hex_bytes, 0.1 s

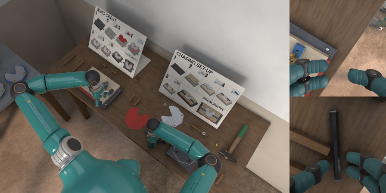R 22 1247 380, -1 100 0, -17 0 -99, 24, tips 0 -21 146, 12 20 147, -12 20 146. L -260 1126 575, 0 100 1, -17 1 -99, 24, tips 0 21 129, 12 -20 131, -12 -20 131. Base. Camera 1266, -2 88 47, 100 2 0

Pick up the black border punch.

800800816800800800CF2800800800800800800800800800800800800800800800CDD800800800800800800800800800800800800
